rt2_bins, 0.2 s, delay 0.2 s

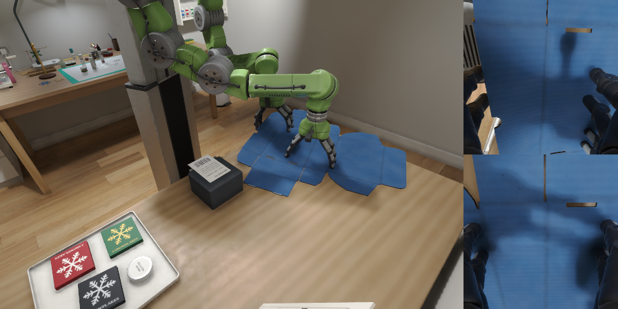R 556 -66 14, 0 0 -100, -100 -1 0, 126, tips 19 -75 146, 18 75 147, -18 75 147, -18 -75 146. L 382 63 28, 16 0 -99, 99 1 16, 115, tips 18 63 147, 18 -68 146, -18 -69 145, -18 62 147. Base. Camera 666 -798 554, -40 70 -59, 89 46 -6

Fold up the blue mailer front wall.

0 128 128 128 128 128 128 0 128 128 128 128 127 128 128 128 128 128 128 128 145 128 143 128 115 128 45 128 128 128 128 130 128 128 130 129 128 128 128 128 128 128
